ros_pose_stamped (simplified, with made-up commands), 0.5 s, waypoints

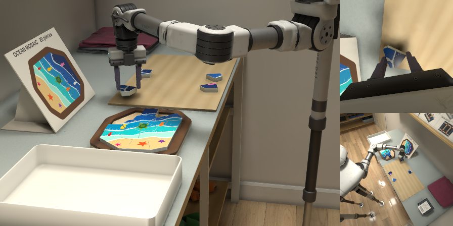R 766 -162 49, 0 0 -100, -100 -4 0, 53. Base. Camera 939 1526 626, -16 -91 -37, -98 18 -2
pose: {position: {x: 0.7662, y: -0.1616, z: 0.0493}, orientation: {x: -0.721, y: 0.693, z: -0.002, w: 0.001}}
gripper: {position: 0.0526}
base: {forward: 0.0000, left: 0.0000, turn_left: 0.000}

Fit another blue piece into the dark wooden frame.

pose: {position: {x: 0.7538, y: -0.1316, z: 0.0711}, orientation: {x: -0.812, y: 0.583, z: 0.002, w: 0.002}}
gripper: {position: 0.0470}
base: {forward: 0.0000, left: 0.0001, turn_left: 0.000}
